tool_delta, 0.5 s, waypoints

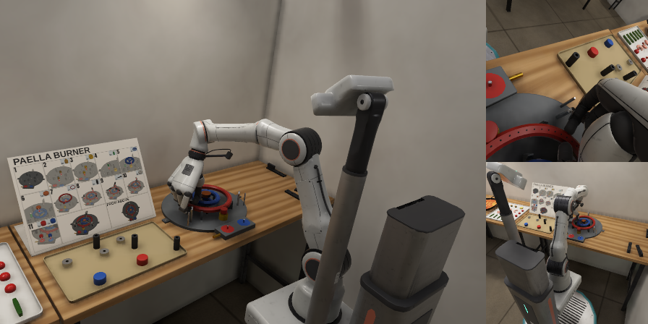R -109 718 1208, 7 98 21, -42 22 -88, 6, tips 23 46 155, 25 82 157, 9 65 89, -14 62 79, -31 59 72. Base. Camera 760, 5 39 92, 99 -12 0

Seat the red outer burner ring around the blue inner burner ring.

R500500501501500500510t500493500i499509500m500498506r500499504l500499502
